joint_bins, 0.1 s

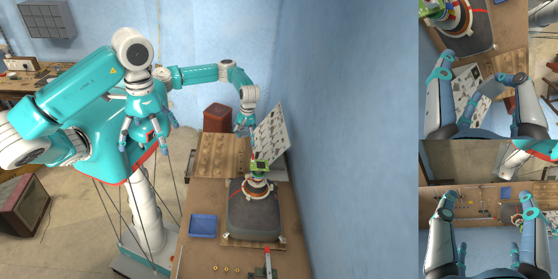R joints 134 68 -86 86 133 -114 -7, 365 -245 1418, 0 0 -100, 48 88 0, 126, tips 0 -73 123, 72 0 123, 0 72 123, -72 0 123. L joints 78 58 -63 99 -86 99 -75, 465 253 1096, -5 3 -100, -66 -75 0, 35, tips 0 24 122, 76 0 122, 0 -24 122, -84 0 118. Torso joints 534. Base. Camera 706 -630 1806, -33 70 -63, 91 42 -1

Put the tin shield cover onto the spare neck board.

128 128 128 128 128 128 128 255 128 128 128 128 128 128 128 128 128 128 128 128 136 112 126 108 125 131 107 40 128 128 128 128 128 128 128 128 128 128 128 128 128 128 128 128
